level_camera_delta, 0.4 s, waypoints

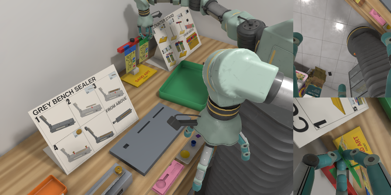R -7 672 1294, 8 99 13, -12 14 -98, 0, tips 0 -9 145, 8 5 146, -6 2 145. L 139 479 338, 0 100 0, -51 0 86, 142, tips 0 82 147, 71 -41 147, -71 -41 147. Base. Camera 892, -1 66 75, 100 1 0

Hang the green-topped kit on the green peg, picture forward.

R500500500500500500505t500495501i504502500m495504501 L500500500500500500500 B500500500
